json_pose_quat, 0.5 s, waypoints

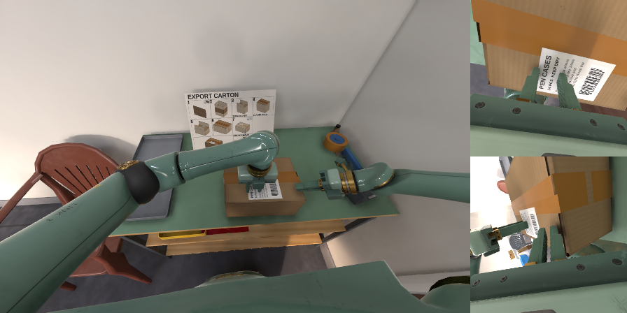R 364 -261 152, 28 78 -55, -4 -57 -82, 7. L 381 -102 147, 1 1 -100, -8 -100 -1, 30. Base. Head -7 50. Camera 127 -7 632, 64 -8 -77, -12 -99 0
{"right": {"position": [0.364, -0.261, 0.152], "rotation": [0.457, -0.877, 0.085, -0.117], "gripper": 0.007}, "left": {"position": [0.381, -0.102, 0.147], "rotation": [0.004, -0.999, 0.041, -0.005], "gripper": 0.030}, "base": [0.000, 0.000, 0.000], "head": [-0.121, 0.872]}

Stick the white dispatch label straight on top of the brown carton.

{"right": {"position": [0.364, -0.263, 0.147], "rotation": [0.454, -0.879, 0.085, -0.117], "gripper": 0.009}, "left": {"position": [0.378, -0.136, 0.144], "rotation": [0.000, -0.999, 0.043, -0.005], "gripper": 0.096}, "head": [-0.118, 0.872]}
